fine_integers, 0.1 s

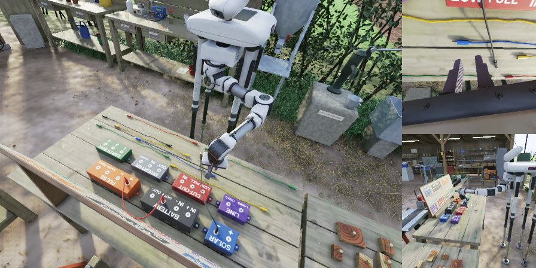R 686 208 111, -28 -8 -96, 27 -96 0, 22. Base. Camera 1208 311 854, -67 -24 -71, -42 90 9
68582,20800,11076,30336,4206,-4568,2220,0,0,0

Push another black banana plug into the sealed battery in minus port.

65170,17439,9440,28861,4921,-8314,2220,-2,10,3
